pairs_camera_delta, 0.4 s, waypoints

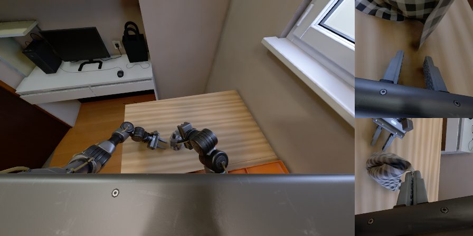R 5 73 608, -43 -6 90, -35 -91 -22, 2. L -88 194 843, 76 44 48, -16 84 -52, 35. Base. Head 0 58. Camera 845, 0 -53 -85

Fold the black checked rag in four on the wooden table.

R: position x=+0 y=+0 z=-1 grip=+2 | L: position x=+8 y=+4 z=+0 rotation rx=+0.0 ry=-0.1 rz=-0.1 | base forward=+0 left=+0 turn_left=+0.0
